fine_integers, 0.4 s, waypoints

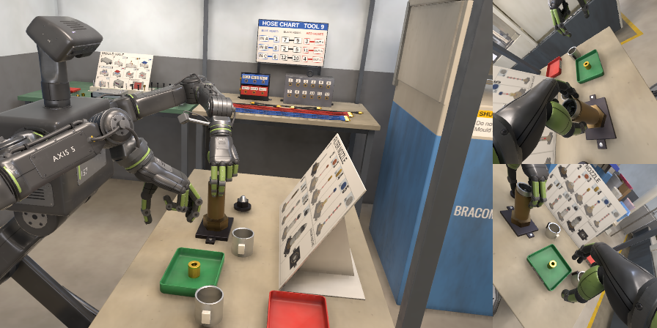R 375 -229 177, 0 0 -100, 92 38 0, 69, tips 15 5 124, 24 88 125, 7 89 125, -10 40 66, -21 39 60. L 429 38 134, 0 0 -100, -28 96 0, 54, tips 15 -12 124, 24 -81 126, 7 -81 125, -10 -40 66, -21 -39 60. Base. Camera 581 -942 572, -7 94 -35, 99 10 6
37462,-22945,17711,-17475,-26085,4,6886,1484,471,12407,2409,8844,12537,662,8870,12538,-1024,4037,6599,-2130,3925,5966,42868,3833,13409,4401,-31059,11,5365,1500,-1220,12430,2361,-8098,12555,655,-8072,12522,-954,-4001,6611,-2136,-3918,5950,0,0,0

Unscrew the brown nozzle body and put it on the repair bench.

37477,-22917,17712,-17474,-26091,-8,6852,1473,457,12402,2409,8889,12537,657,8916,12533,-1035,4005,6555,-2086,3970,5914,42891,3818,13444,-8293,-30309,-18,5394,1486,-1233,12430,2351,-8115,12551,656,-8058,12521,-960,-4070,6538,-2137,-3924,5927,2,0,-1
